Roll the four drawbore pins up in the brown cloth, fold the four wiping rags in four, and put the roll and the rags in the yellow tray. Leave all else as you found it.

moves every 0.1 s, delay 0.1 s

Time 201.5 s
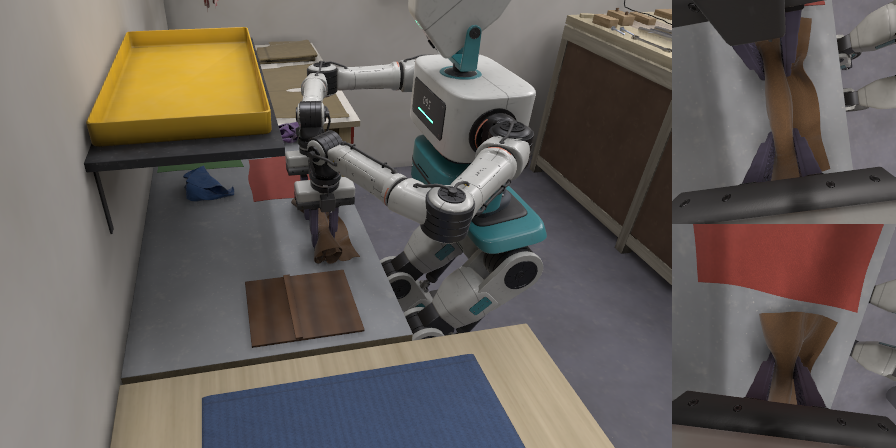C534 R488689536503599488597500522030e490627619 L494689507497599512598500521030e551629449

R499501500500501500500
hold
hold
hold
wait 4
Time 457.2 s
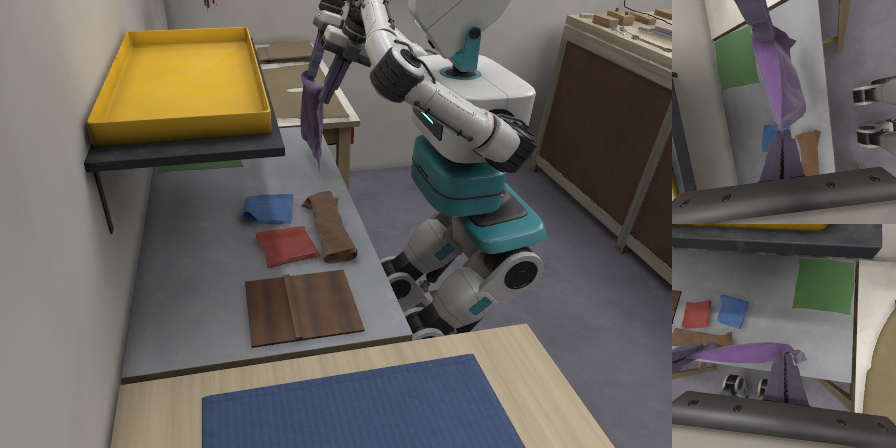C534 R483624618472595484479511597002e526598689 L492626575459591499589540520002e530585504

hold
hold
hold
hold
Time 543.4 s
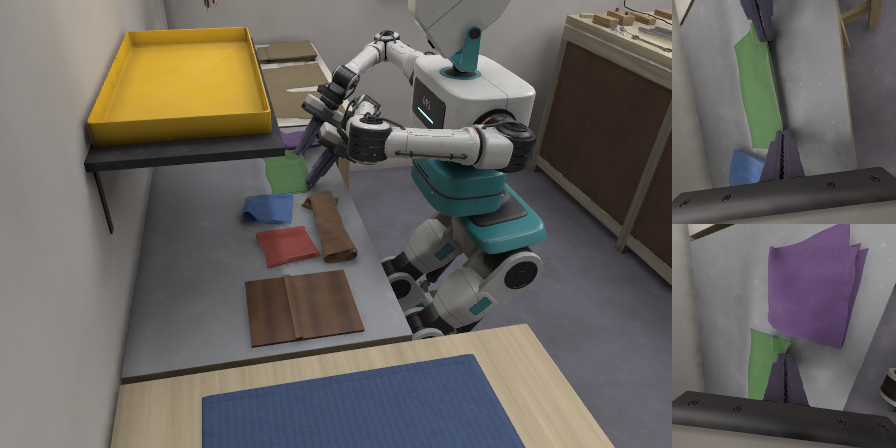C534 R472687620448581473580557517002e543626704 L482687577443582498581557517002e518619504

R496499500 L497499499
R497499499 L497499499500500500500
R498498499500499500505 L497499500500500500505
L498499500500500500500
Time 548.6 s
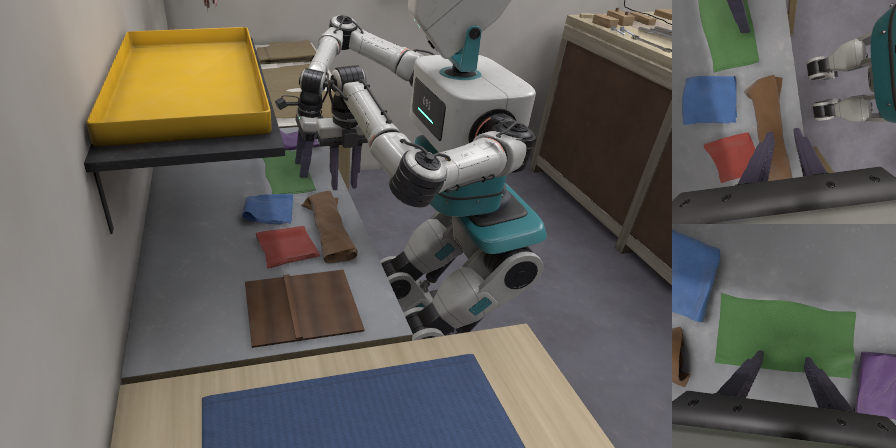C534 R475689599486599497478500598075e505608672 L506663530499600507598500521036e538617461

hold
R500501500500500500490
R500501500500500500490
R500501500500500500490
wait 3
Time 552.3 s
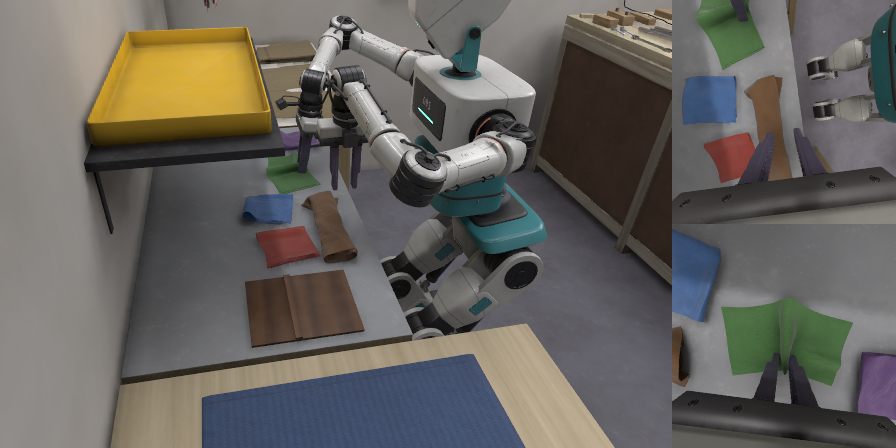C534 R475689599486599497478500598018e505608672 L506663530499600507598500521036e538617461

R500501500500500500490
R500501500500500500490
R500501500500500500490
hold
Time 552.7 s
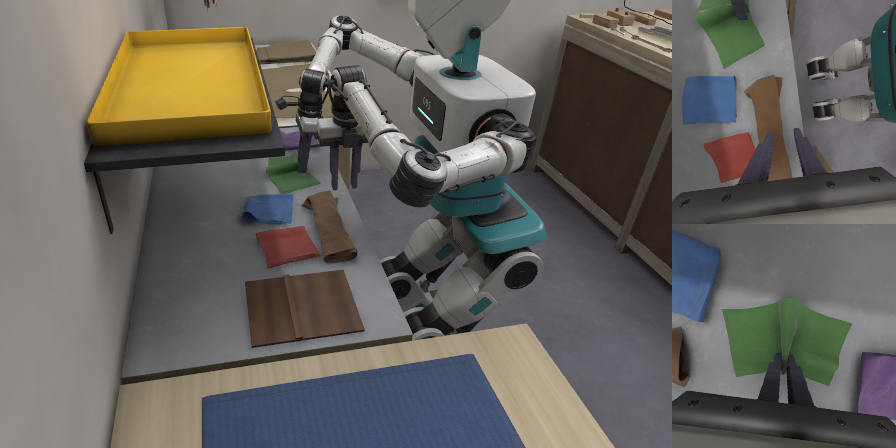C534 R475689599486599497478500598011e505608672 L506663530499600507598500521036e538617461

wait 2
R500496501500500500505
R500493501500500500518
R499493499500500499500
R497495499501499499522
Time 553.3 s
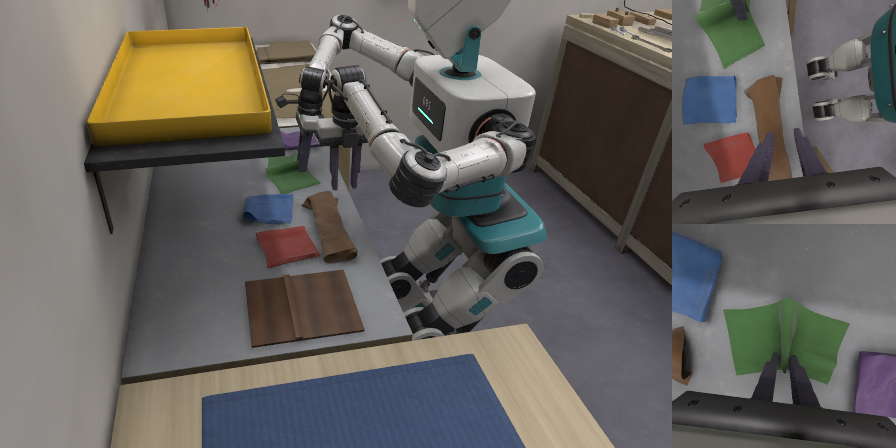C534 R475687599486599497478500598029e505607672 L506663530499600507598500521036e538617461

R495497499
R494498498500499499503
R492499498500499498500
R490500497500499498500
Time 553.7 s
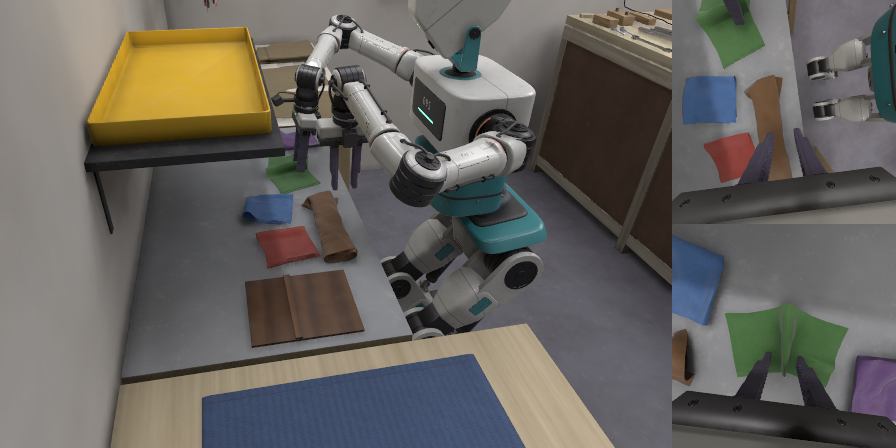C534 R474686598488599497476500597046e504607671 L506663530499600507598500521036e538617461

R489501496501498498500
R487501496
R487501497500499498500e495498490
R489502497500499498500
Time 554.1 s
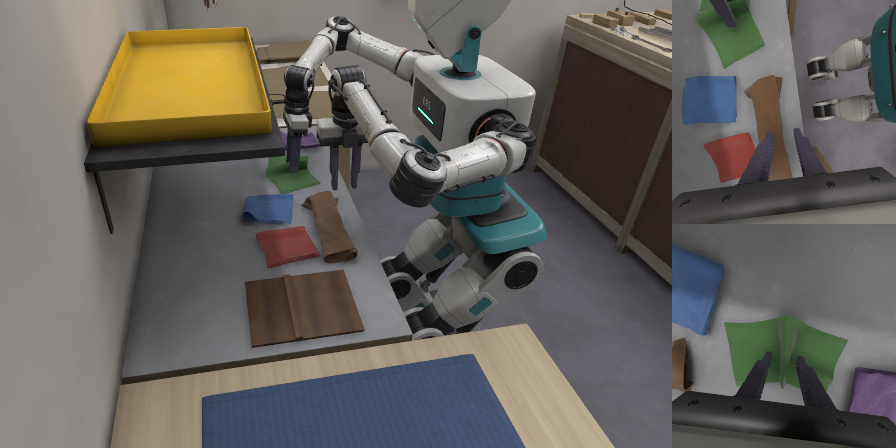C534 R468686597491600498474500597046e502607667 L506663530499600507598500521036e538617461

R492502498500499499500
R495503499
R497503500
R499504500
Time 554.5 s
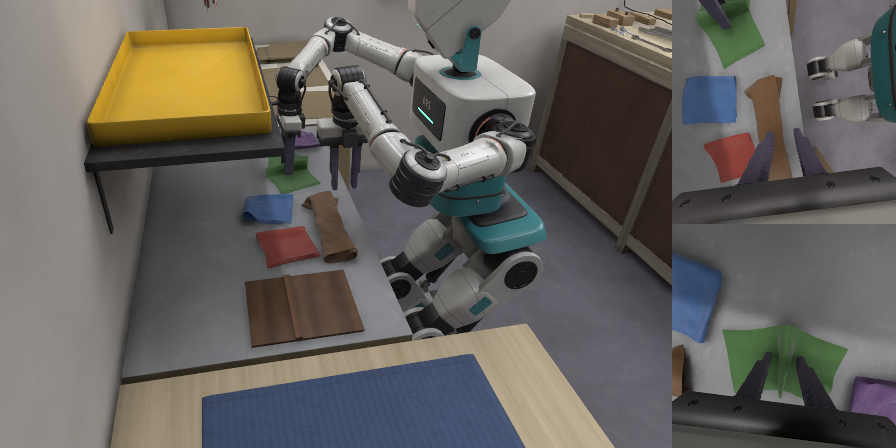C534 R465687596493600498473500596046e501607665 L506663530499600507598500521036e538617461

hold
R500501500
hold
hold
R500500500500500500491
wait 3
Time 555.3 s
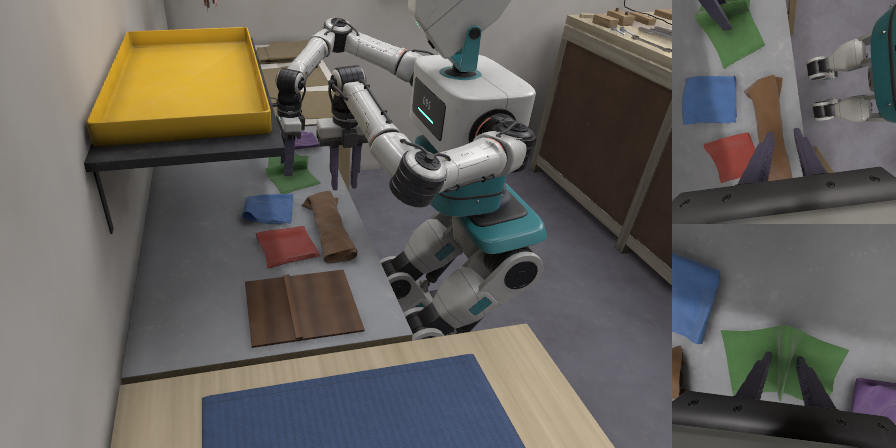C534 R465688596493600498473500596046e500608665 L506663530499600507598500521036e538617461

hold
hold
R500500500500500500491
hold
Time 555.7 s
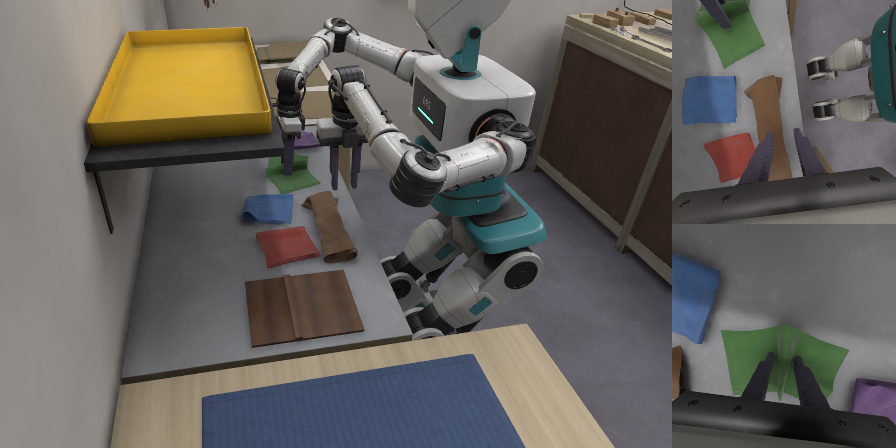C534 R465688596493600498473500596037e500608665 L506663530499600507598500521036e538617461

hold
hold
R500500500500500500491
hold
hold
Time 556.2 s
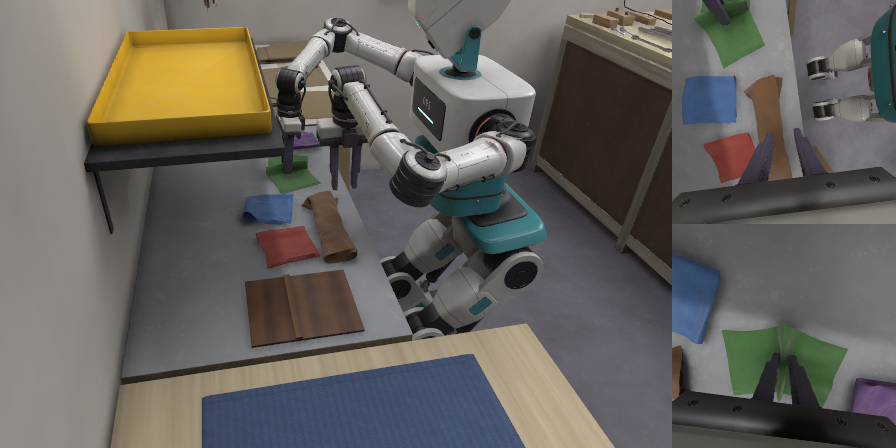C534 R465688596493600498473500596020e500608665 L506663530499600507598500521036e538617461

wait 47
R500500500500500500491
hold
hold
hold
hold
R500500500500500500497
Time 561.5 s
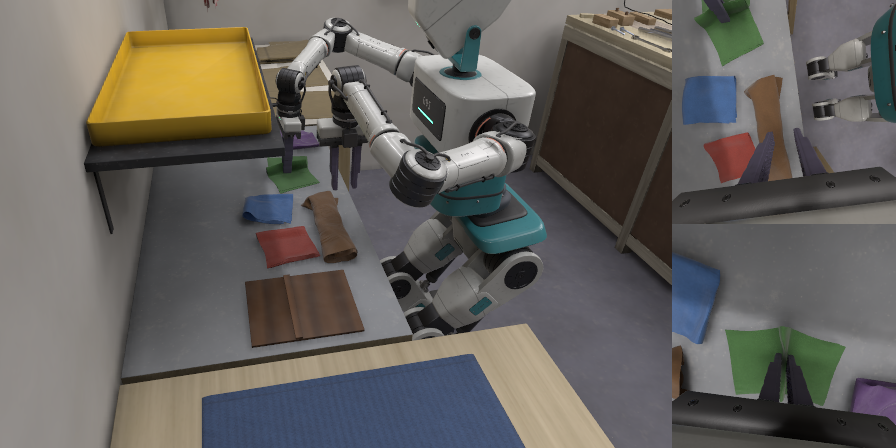C534 R465688596493600498473500596010e500608665 L506663530499600507598500521036e538617461

hold
R500501500500500500504
R500501500500500500495
hold
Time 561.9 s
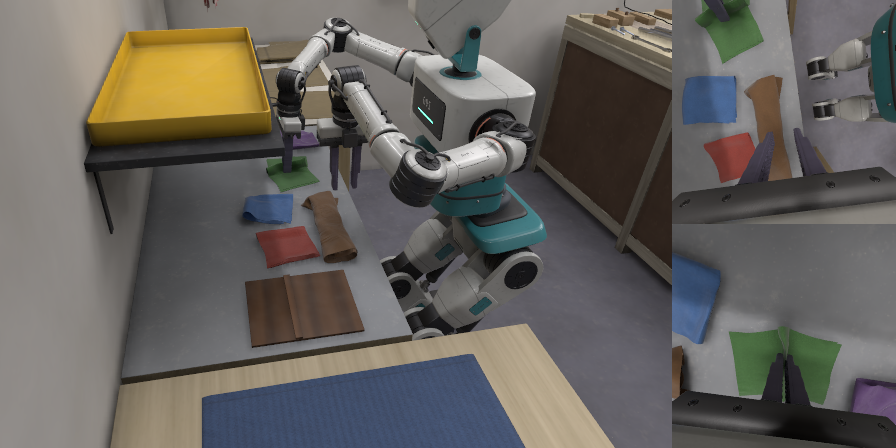C534 R465688596493600498473500596007e500608665 L506663530499600507598500521036e538617461

hold
hold
hold
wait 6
R500498500
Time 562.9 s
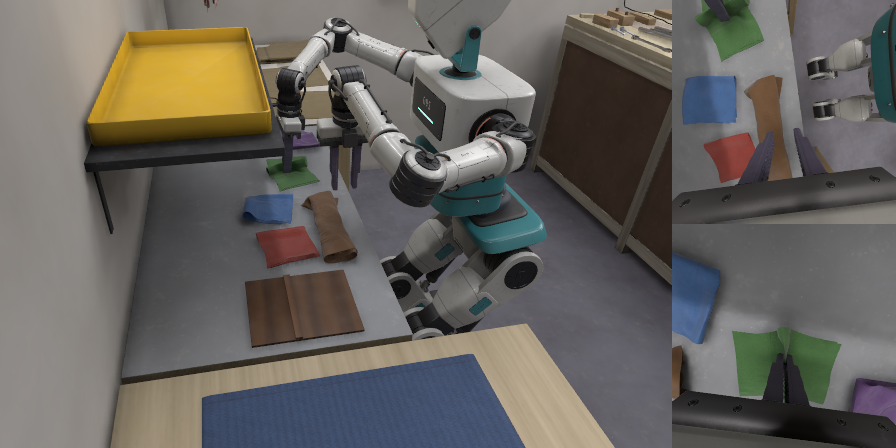C534 R465688596493600498473500596003e500608665 L506663530499600507598500521036e538617461

R500495500
R500492500
R501490500
R501487500
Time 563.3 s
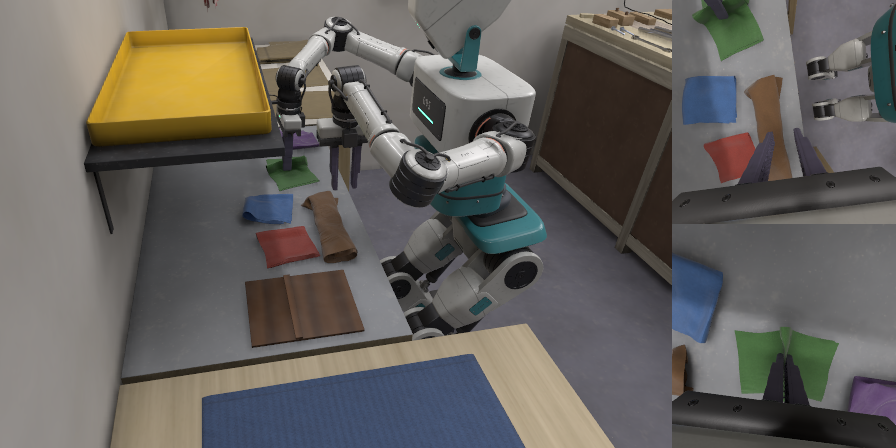C534 R465685596493600498473500596003e501607665 L506663530499600507598500521036e538617461

R501486500
R501486500
R501485501
R501483501
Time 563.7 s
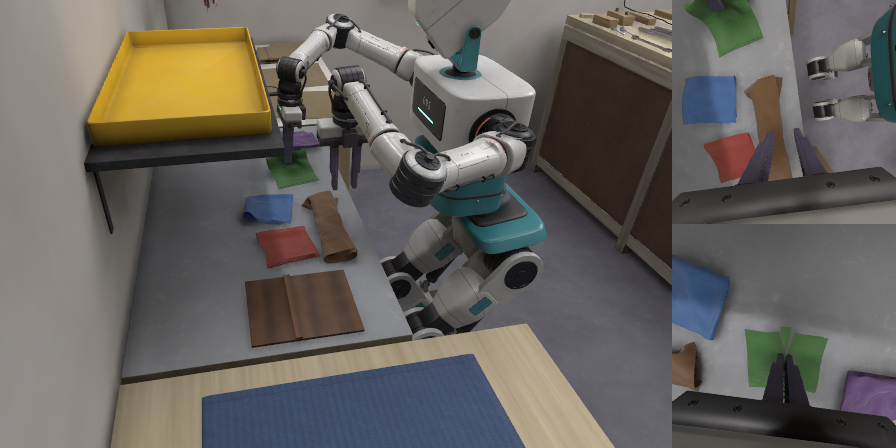C534 R465679596493600498473500596003e501605665 L506663530499600507598500521036e538617461

R502481500
R503480500
R503480501
R503481501
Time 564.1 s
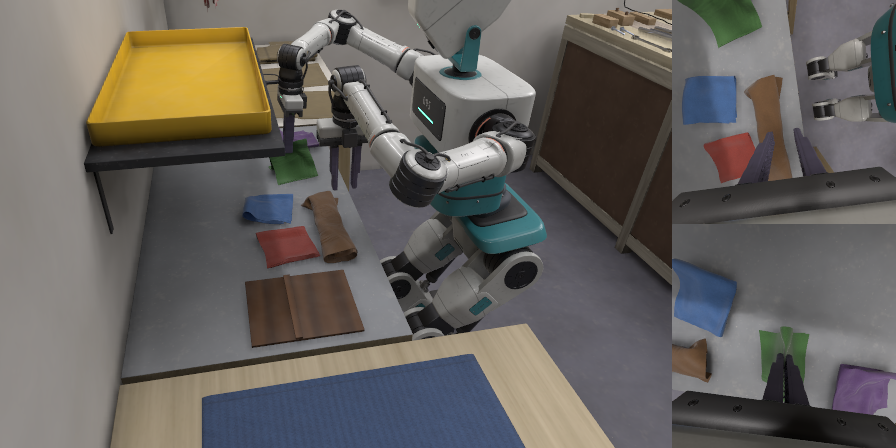C534 R466671596493600498473500596003e503602666 L506663530499600507598500521036e538617461

R504482501501501499500e504489499
R505481501501502499500
R506481501500503500500
R506482501500503500500
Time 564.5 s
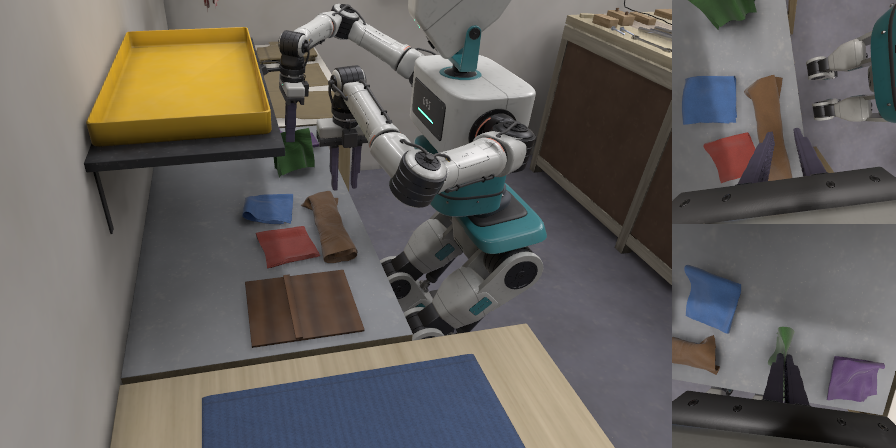C534 R468664597493600499475500597003e504598666 L506663530499600507598500521036e538617461

R506484502500503500500
R506486502500506500500
R506488502499509501500
R505490502499513502500
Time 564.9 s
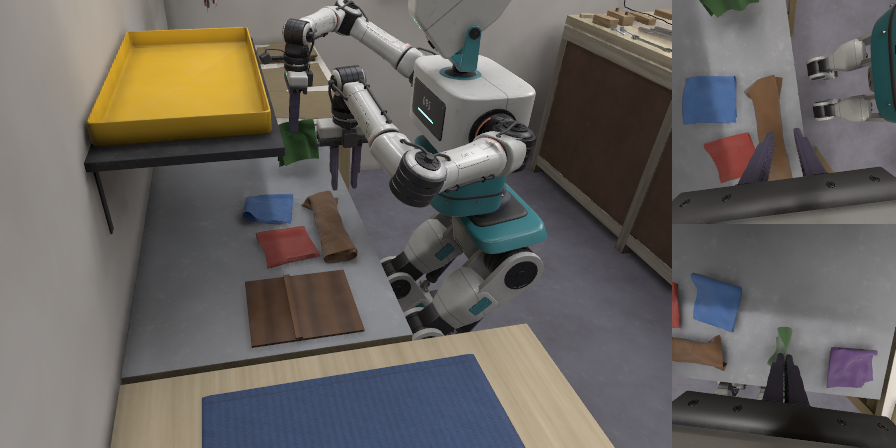C534 R471656597493600499481500598003e506595667 L506663530499600507598500521036e538617461

R505492503499516502500
R505492503498517502500
R505493503498517502500
R505493503498517502500e508492505
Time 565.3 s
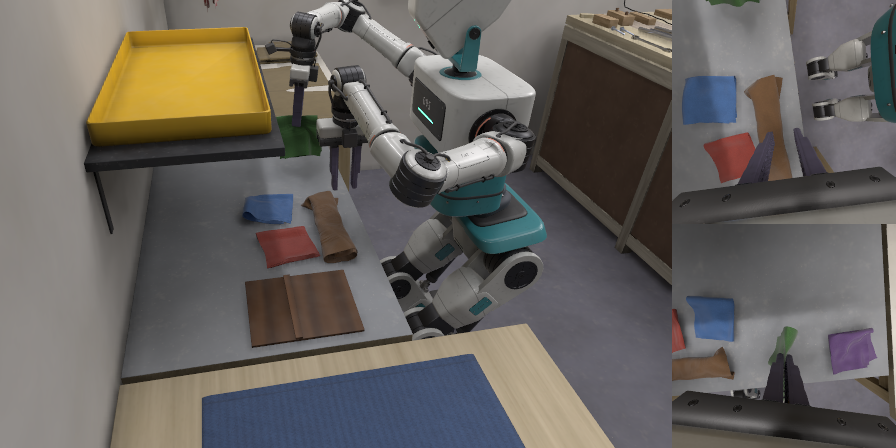C534 R473652598489599498503502600003e509593669 L506663530499600507598500521036e538617461

R505494503498517502500 Le501498499
R505494503498517503500
R504494504499517503500
R503494504499517502500
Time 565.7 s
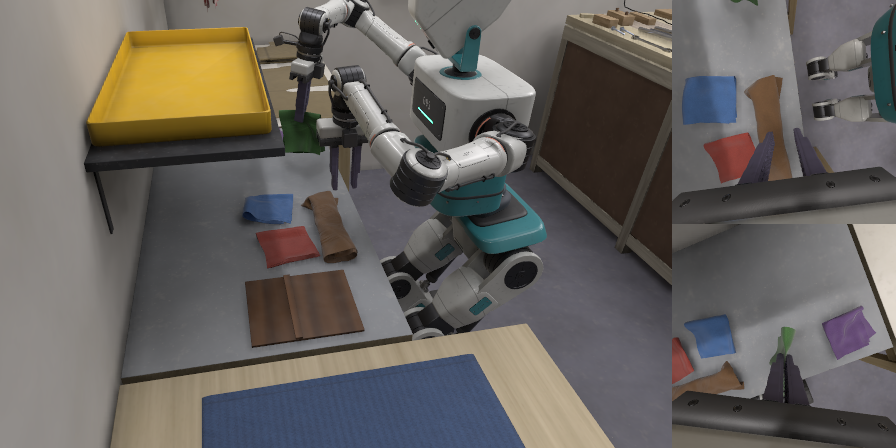C534 R475649600484599499532506595003e512590671 L506663530499600507598500521036e538617460

R503494503498517502500
R503494503497517502500
R502493503497517503500
R501493502496517503500
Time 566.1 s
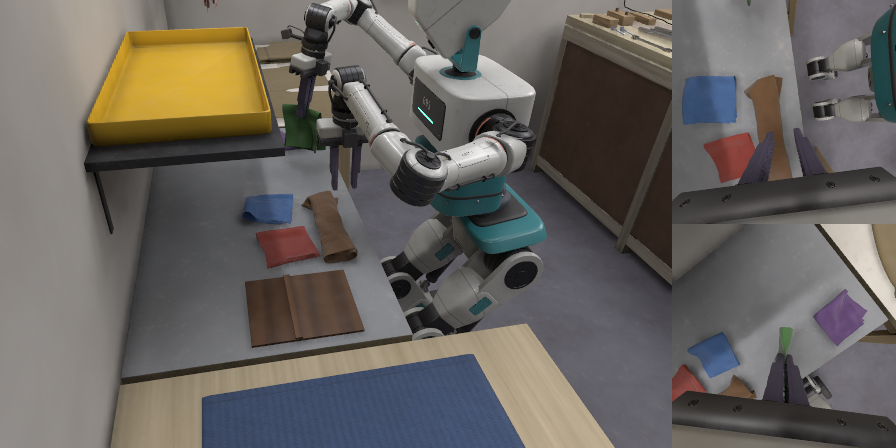C534 R476647601480598500555511583003e514589672 L506663530499600507598500521036e538617460

R501494502496516502500
R501494503496516502500e507495504
R501494503496517503500
R501494502495517503500
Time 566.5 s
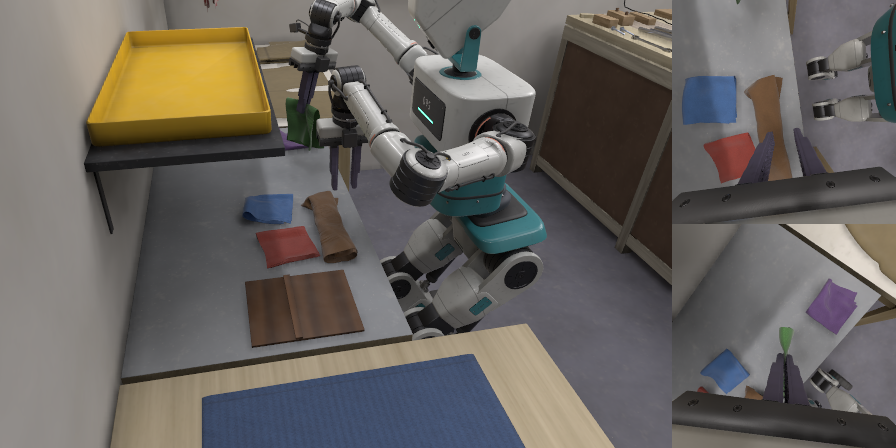C534 R477644603477597500573518566003e516587673 L506663530499600507598500521036e538617460

R500494502495516503500
R500494503495516502500
R500494503496517502500
R500494503496517503500
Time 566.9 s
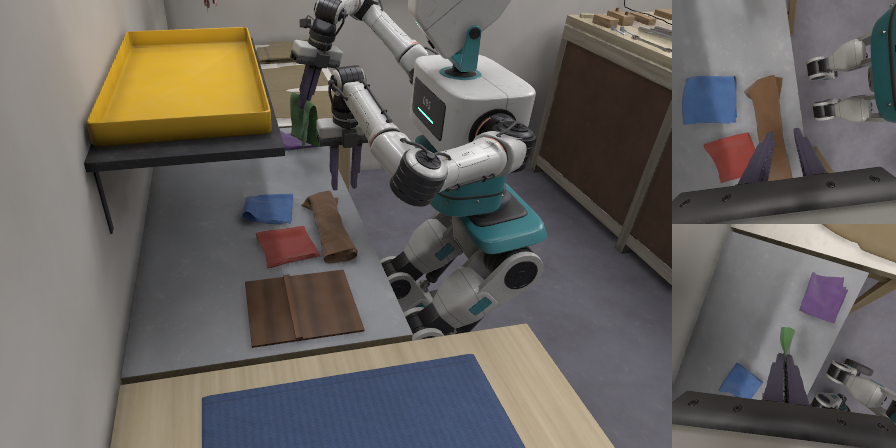C534 R477641604473596499586525544003e518586675 L506663530499600507598500521036e538617460

R500495502496516503500
R499496502496513502500e505495501
R499497501498509501500
R500498501499504501500
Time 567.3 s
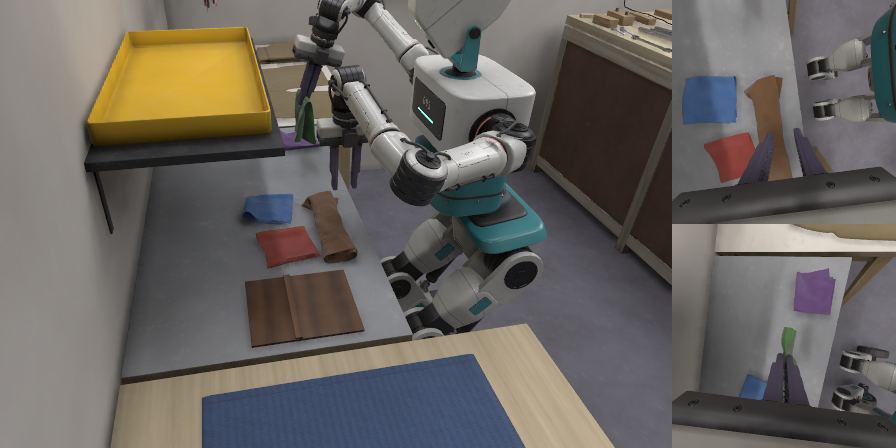C534 R477639605469595500593530522003e520584676 L506662530499600507598500521036e538617460

hold
R500500500
hold
hold
